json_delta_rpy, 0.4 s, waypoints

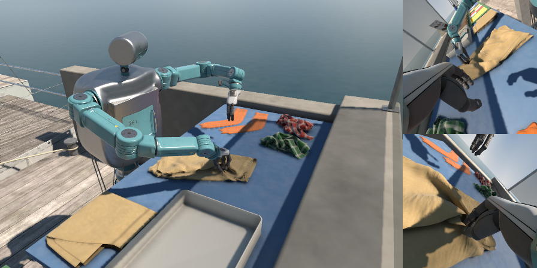R 574 78 31, 2 15 -99, 14 98 15, 5, tips 15 35 124, 21 55 126, 4 57 125. L 451 354 152, 0 0 -100, -44 90 0, 40, tips 15 -19 124, 21 -74 125, 4 -74 125. Base. Camera 1141 -831 752, -53 71 -46, 81 59 -3

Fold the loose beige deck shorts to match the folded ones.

{"right": {"position": {"x": -0.4, "y": 0.5, "z": 2.0}, "rotation": {"roll": 1.0, "pitch": -0.2, "yaw": -0.1}, "grip": 0.00, "thumb": {"thumb_x": 0.0, "thumb_y": 5.7, "thumb_z": 0.1}, "index": {"index_x": 0.0, "index_y": -7.0, "index_z": -1.5}, "middle": {"middle_x": 0.0, "middle_y": -8.9, "middle_z": -0.3}}, "left": {"position": {"x": -0.1, "y": 0.0, "z": 0.3}, "grip": 0.41, "thumb": {"thumb_x": 0.0, "thumb_y": 0.3, "thumb_z": 0.0}, "index": {"index_x": 0.0, "index_y": 0.1, "index_z": 0.0}, "middle": {"middle_x": 0.0, "middle_y": 0.1, "middle_z": 0.0}}, "base": {"forward": -0.1, "left": 0.0, "turn_left": 0.0}}
